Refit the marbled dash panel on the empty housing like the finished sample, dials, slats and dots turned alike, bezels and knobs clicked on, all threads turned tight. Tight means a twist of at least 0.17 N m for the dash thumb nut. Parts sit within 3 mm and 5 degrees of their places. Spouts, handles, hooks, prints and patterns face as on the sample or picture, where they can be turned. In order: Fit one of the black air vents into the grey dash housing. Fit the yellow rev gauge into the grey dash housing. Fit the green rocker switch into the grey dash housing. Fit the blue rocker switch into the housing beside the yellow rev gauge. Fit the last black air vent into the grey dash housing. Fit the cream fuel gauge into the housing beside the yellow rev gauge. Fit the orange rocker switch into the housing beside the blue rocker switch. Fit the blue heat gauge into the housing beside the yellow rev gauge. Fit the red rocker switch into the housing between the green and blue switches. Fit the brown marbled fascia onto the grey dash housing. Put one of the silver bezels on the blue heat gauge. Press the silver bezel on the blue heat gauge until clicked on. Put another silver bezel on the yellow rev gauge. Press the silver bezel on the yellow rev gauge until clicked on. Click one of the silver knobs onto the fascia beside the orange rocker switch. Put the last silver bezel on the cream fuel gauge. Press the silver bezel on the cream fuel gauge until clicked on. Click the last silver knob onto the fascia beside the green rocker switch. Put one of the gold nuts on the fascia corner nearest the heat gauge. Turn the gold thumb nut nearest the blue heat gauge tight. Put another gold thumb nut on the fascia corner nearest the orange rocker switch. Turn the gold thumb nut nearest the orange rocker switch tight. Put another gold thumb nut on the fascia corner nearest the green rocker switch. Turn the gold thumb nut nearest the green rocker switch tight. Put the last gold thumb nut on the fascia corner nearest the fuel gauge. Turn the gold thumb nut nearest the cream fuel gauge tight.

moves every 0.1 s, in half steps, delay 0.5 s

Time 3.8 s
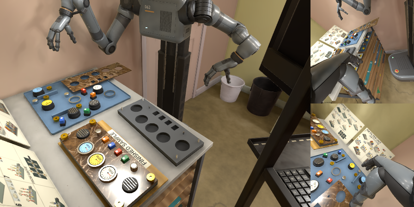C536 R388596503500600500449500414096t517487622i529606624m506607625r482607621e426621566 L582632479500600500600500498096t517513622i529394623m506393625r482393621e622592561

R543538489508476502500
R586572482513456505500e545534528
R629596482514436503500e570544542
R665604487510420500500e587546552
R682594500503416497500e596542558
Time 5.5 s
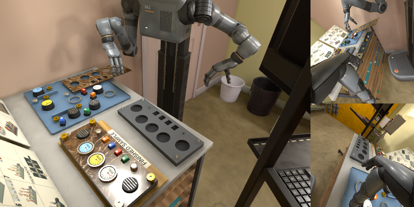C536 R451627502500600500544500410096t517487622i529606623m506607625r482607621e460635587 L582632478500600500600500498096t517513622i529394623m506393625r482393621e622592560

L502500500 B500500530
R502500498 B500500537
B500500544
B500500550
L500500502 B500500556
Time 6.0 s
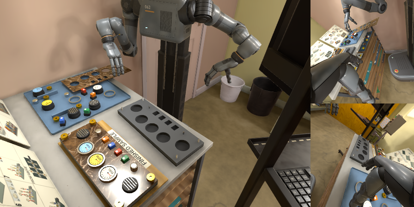C536 R452627501500600500546500411096t517487622i529606623m506607625r482607621e459635586 L584632479500600500600500500096t517513622i529394623m506393625r482393621e623592562

B500500562
B500500568
L502500500 B500500572
B500500576
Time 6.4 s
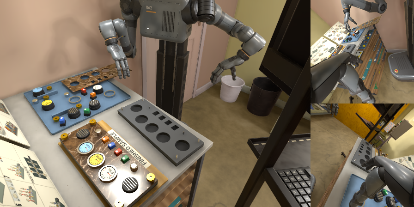C536 R460627494500600500555500416096t517487622i529606623m506607625r482607621e458635579 L594632486500600500599500510096t517513622i529394623m506393625r482393621e623592572

B500500579
B500500582
R502498500500498500500 B500500584
L500500502 B500500585
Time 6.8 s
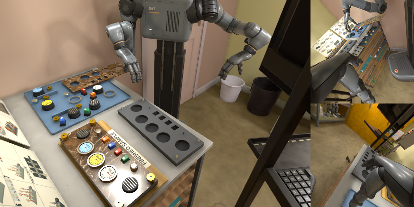C536 R475627484500600500569500428096t517487622i529606623m506607625r482607621e458635567 L608632501500600500596500528096t517513622i529394623m506393625r482393621e621592591

R500500500 B500500586
B500500585
B500500584
B500500581
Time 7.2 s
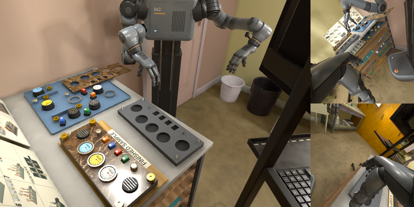C536 R497627475500600500584500445096t517487622i529606623m506607625r482607621e461635552 L623632523500600500587500550096t517513622i529394623m506393625r482393621e615592613

B500500578
B500500574
B500500571
B500500566
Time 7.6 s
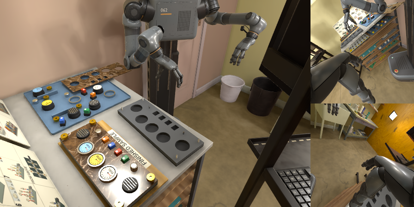C536 R523627472500600500595500469096t517487622i529606623m506607625r482607621e469635537 L632632550500600500572500570096t517513622i529394623m506393625r482393621e601592635

B500500560
L500500498 B500500553
B500500547
R498500500 B500500540
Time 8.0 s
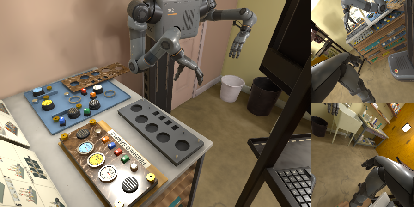C536 R546627475500600500600500492096t517487622i529606623m506607625r482607621e478635526 L634632576500600500553500585096t517513622i529394623m506393625r482393621e585592652

B500500533
B500500525
R498500498500502500500 L500498498 B500500518
B500500510
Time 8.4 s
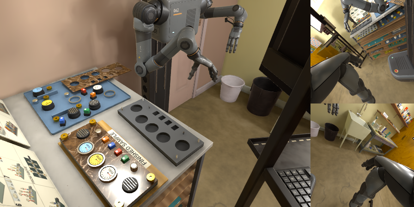C536 R564627481500600500599500511096t517487622i529606623m506607625r482607621e488635519 L632632596500600500537500593096t517513622i529394623m506393625r482393621e569592662

L500500498 B503500503
B513500499
B527500499
B541500499
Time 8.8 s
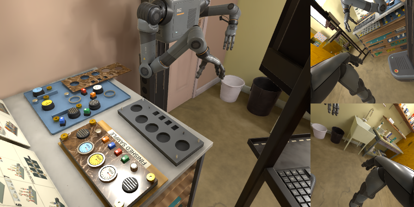C536 R573627486500600500598500521096t517487622i529606623m506607625r482607621e494635515 L629632607500600500527500596096t517513622i529394623m506393625r482393621e560592666

B551500500
B557500500
B559500500
B557500500
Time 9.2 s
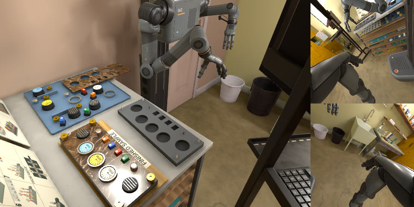C536 R575627486500600500598500522096t517487622i529606623m506607625r482607621e496635513 L629632608500600500525500597096t517513622i529394623m506393625r482393621e560592666

B550500500
B539500500
B525500500
B510500500
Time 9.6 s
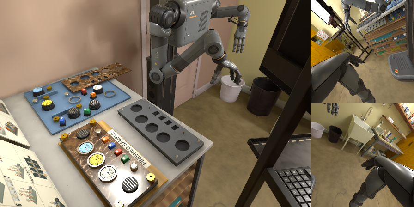C536 R591627471500600500598500522096t517487622i529606623m506607625r482607621e510635499 L645632593500600500525500597096t517513622i529394623m506393625r482393621e574592651

B501500496
B499500489
B499500479
L503500495 B500500470
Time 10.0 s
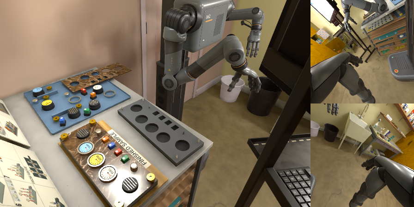C536 R606627455499600500598501522096t517487622i529606623m506607625r482607621e526635484 L661632577500600501525500597096t517513622i529394623m506393625r482393621e590592636

R501502494e504500509 L504500493 B500500462
Re506500510 B501500455
B500500448
R498500502 B500500442
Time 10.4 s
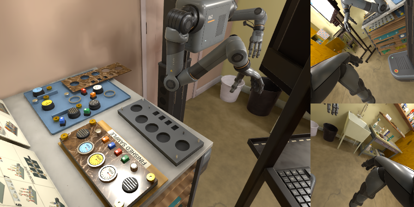C536 R606627454500600500598500521096t517487622i529606623m506607625r482607621e527635482 L662632575500600500526500596096t517513622i529394623m506393625r482393621e593592634

B500500437
L500500498 B500500432
B500500427
R498500500 L498500498 B500500422
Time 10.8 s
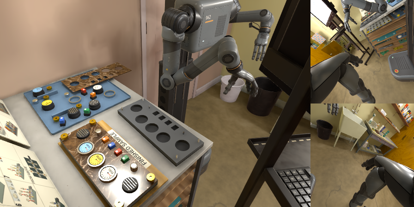C536 R597627448500600500599500510096t517487622i529606623m506607625r482607621e522635487 L665632563500600500537500593096t517513622i529394623m506393625r482393621e603592629

B500500419
B500500417
B500500416
B500500416
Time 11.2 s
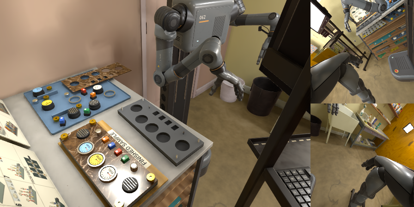C536 R579627442500600500600500492096t517487622i529606623m506607625r482607621e513635494 L668632542500600500553500585096t517513622i529394623m506393625r482393621e618592619

B500500416
B500500417
B500500419
B500500423
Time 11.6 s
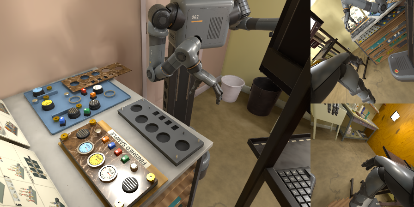C536 R555627439500600500595500468096t517487622i529606623m506607625r482607621e503635505 L665632516500600500572500570096t517513622i529394623m506393625r482393621e635592602

B500500427
B500500432
B500500437
B500500443
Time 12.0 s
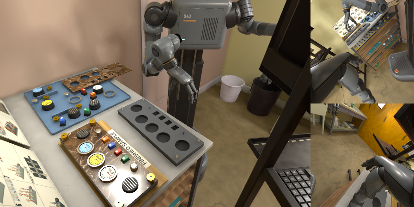C536 R530627442500600500584500446096t517487622i529606623m506607625r482607621e496635520 L655632489500600500587500550096t517513622i529394623m506393625r482393621e648592580

L502500502 B500500450
B500500457
R502500500 B500500464
B500500472
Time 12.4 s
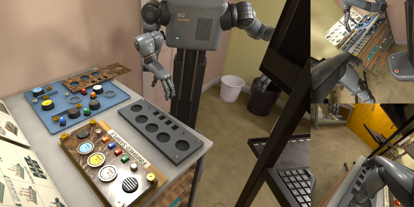C536 R509627450500600500570500429096t517487622i529606623m506607625r482607621e493635533 L642632469500600500596500530096t517513622i529394623m506393625r482393621e655592559

B500500481
L502500500 B500500490
R502500498e489500502
hold
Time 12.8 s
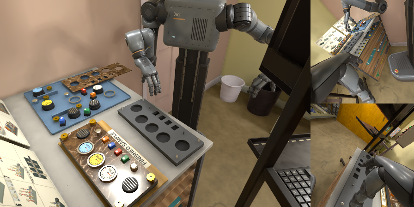C536 R496627459500600500558500419096t517487622i529606623m506607625r482607621e493635543 L630632456500600500599500514096t517513622i529394623m506393625r482393621e656592544

R500498500
hold
hold
hold
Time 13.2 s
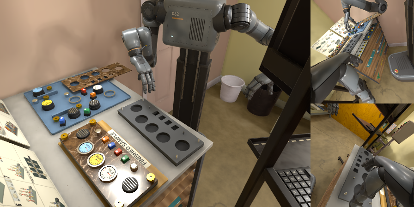C536 R491627463500600500553500415096t517487622i529606623m506607625r482607621e493635547 L624632452500600500600500508096t517513622i529394623m506393625r482393621e656592537

hold
Rr501485501
Rr504457493
Rr505438466
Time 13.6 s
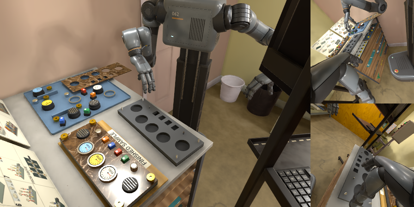C536 R491627463500600500553500415096t517487622i529606623m506607625r482607621e492635547 L625632452500600500600500508096t517513622i529394623m506393625r482393621e656592537

Rr503452449
Rr501478458
hold
Rr500499493
Rt500501501i500499501m500498500r500500496
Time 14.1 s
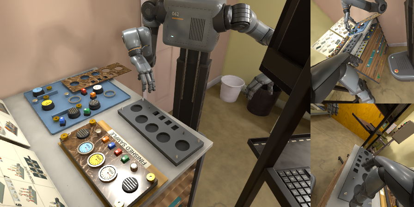C536 R491627463500600500553500415096t517487622i529606623m506607625r485575619e492635547 L625632452500600500600500508096t517513622i529394623m506393625r482393621e656592537

R488502499t500507502i499493501m500493500e483498504
R472506498t500511502i499489501m500488500e462496512
R449512497t500510501i499486500m500488500e443492518
R431516497t500511500i499488500m500488500e443490516
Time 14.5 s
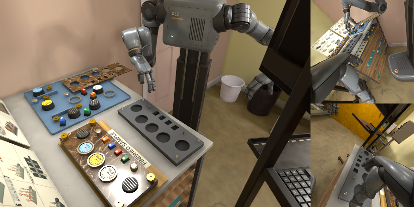C536 R491627463500600500553500415096t517487622i529606623m506607625r487540570e492635547 L625632452500600500600500508096t517513622i529394623m506393625r482393621e656592537

R409520496t500510500i500495500m500495500
R391524494t500504500i500496500m500495500
R380526494t500501500i500499500m500499500
R379526493t500509500i500494500m500495500r500500498e440478501
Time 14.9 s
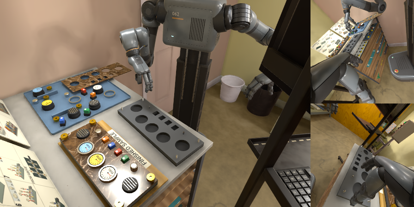C536 R488628462500600500553500415085t517495624i528596625m506598625r487540567e488634548 L625632452500600500600500508096t517513622i529394623m506393625r482393621e656592537

R379526493t500503500i500499500m500498500r500500499e434474504
R379526493t500507500i500496500m500495500r500500499
R393524495t500498500i500502500m500499500r500500501
R411524497m500501500
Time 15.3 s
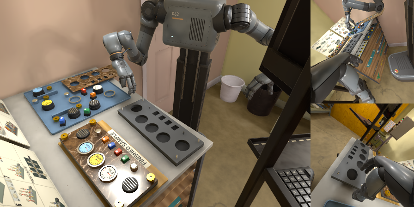C536 R467632461500600500553500415067t517505624i527587625m506589625r487540567e478632550 L625632452500600500600500508096t517513622i529394623m506393625r482393621e656592537

R433526497m500502500
R451528497m500501500
R469528499
R484524498
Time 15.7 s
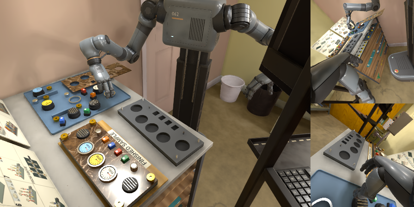C536 R441638460501600501553500415058t517510624i527584625m506585625r487540566e465627549 L625632452500600500600500508096t517513622i529394623m506393625r482393621e656592537

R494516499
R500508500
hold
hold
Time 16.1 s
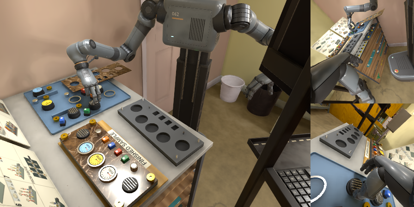C536 R427644459500600501553500415062t517508624i527586625m506586625r487540567e459624546 L625632452500600500600500508096t517513622i529394623m506393625r482393621e656592537

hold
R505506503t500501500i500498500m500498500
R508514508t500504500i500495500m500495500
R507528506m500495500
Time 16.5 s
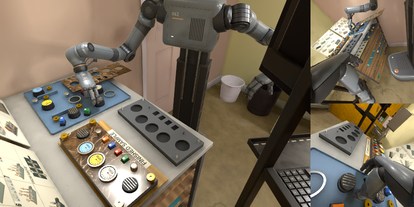C536 R426647459500600501553500415062t517508624i527586625m506586625r487540567e459624546 L625632452500600500600500508096t517513622i529394623m506393625r482393621e656592537

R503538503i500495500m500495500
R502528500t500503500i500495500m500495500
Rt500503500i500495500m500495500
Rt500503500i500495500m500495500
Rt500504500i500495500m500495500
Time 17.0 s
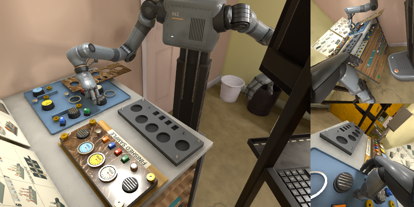C536 R427648460500600500553500415059t517509624i527584625m506584625r487540567e460625548 L625632452500600500600500508096t517513622i529394623m506393625r482393621e656592537

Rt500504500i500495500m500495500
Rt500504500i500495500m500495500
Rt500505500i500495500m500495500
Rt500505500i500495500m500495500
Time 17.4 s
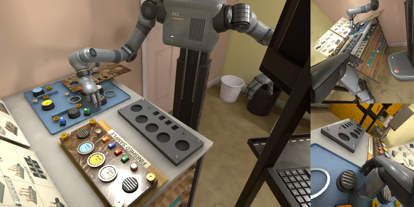C536 R427654460500600500553500415048t517513624i526578625m506578625r487540567e461625548 L625632452500600500600500508096t517513622i529394623m506393625r482393621e656592537

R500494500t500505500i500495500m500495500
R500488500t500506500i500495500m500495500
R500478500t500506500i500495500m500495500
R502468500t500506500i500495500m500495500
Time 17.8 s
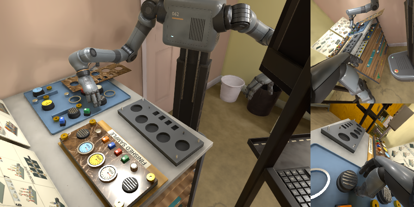C536 R427654460500600500553500415038t517517624i526572625m506572625r487540567e461625549 L625632452500600500600500508096t517513622i529394623m506393625r482393621e656592537

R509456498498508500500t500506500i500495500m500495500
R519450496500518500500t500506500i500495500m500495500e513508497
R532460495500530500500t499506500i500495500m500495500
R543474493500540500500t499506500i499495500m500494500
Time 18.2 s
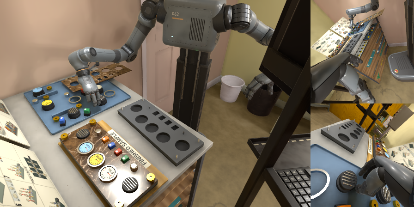C536 R427653460500600500553500415026t517523624i525566625m506566625r487540567e461625548 L625632452500600500600500508096t517513622i529394623m506393625r482393621e656592537

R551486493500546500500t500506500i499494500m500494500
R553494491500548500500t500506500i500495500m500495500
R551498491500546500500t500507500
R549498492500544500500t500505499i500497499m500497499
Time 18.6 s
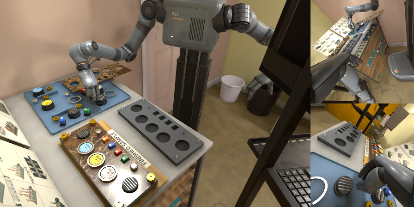C536 R429644460500600500547500412013t517530624i525560625m506559625r487540567e462626548 L625632452500600500600500508096t517513622i529394623m506393625r482393621e656592537

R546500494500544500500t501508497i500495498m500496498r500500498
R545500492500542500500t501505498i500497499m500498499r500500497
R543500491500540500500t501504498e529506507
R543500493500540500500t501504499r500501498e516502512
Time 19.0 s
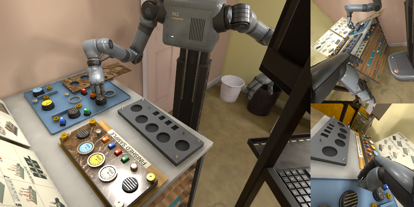C536 R439640458500600500516500401000t517537624i524553625m506552625r487540567e471630551 L625632452500600500600500508096t517513622i529394623m506393625r482393621e656592537

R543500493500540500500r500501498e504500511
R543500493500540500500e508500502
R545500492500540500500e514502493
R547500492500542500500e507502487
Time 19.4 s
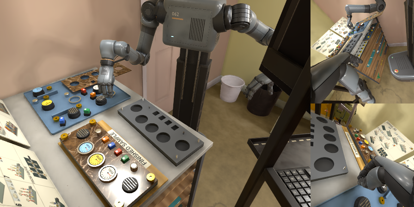C536 R450640456500600500484500401000t517541624i524552625m506550624r487540565e482633552 L625632452500600500600500508096t517513622i529394623m506393625r482393621e656592537

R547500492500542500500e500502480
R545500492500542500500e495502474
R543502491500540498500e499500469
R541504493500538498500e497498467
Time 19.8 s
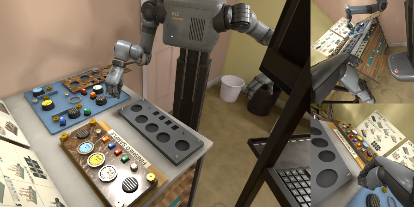C536 R459640455500600500455500411000t517541624i524552625m506550624r487541563e485634554 L625632452500600500600500508096t517513622i529394623m506393625r482393621e656592537

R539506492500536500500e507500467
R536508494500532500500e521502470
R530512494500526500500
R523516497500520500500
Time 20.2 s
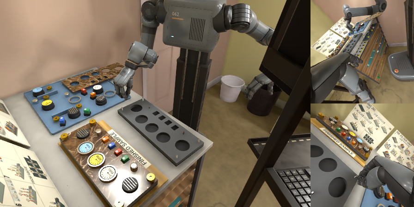C536 R469640453500600500430500429000t517541624i524552625m506550624r487541562e486634550 L625632452500600500600500508096t517513622i529394623m506393625r482393621e656592537

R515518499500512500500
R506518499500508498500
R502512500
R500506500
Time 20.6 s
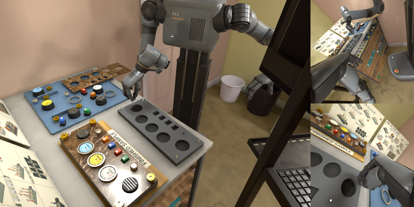C536 R477641451500600500413500450000t517541624i524552625m506550624r487541562e487634543 L625632452500600500600500508096t517513622i529394623m506393625r482393621e656592537

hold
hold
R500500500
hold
